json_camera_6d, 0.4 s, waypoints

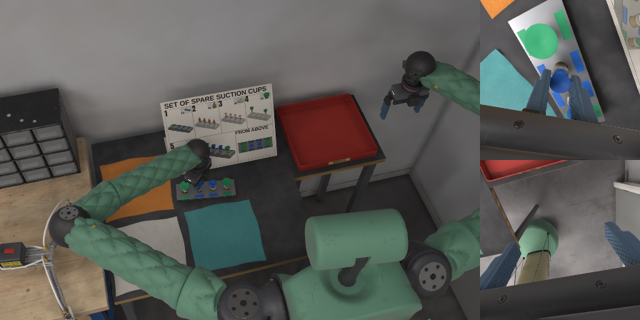R 521 -157 1748, -4 57 82, 96 -20 18, 110. L -152 90 1981, -4 57 82, 49 -70 51, 24. Base. Camera 2602, 4 -57 -82
{"right": {"position": [0.521, -0.157, 1.748], "rotation": [-0.262, -0.800, 0.540, 0.964, -0.196, 0.179], "gripper": 0.110}, "left": {"position": [-0.152, 0.090, 1.981], "rotation": [-0.868, -0.427, 0.253, 0.494, -0.704, 0.509], "gripper": 0.024}, "base": [0.000, 0.000, 0.000]}

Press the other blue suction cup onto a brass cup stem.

{"right": {"position": [0.521, -0.157, 1.747], "rotation": [-0.262, -0.799, 0.541, 0.964, -0.195, 0.179], "gripper": 0.110}, "left": {"position": [-0.152, 0.088, 1.978], "rotation": [-0.868, -0.427, 0.253, 0.494, -0.705, 0.509], "gripper": 0.000}, "base": [0.000, 0.000, 0.000]}
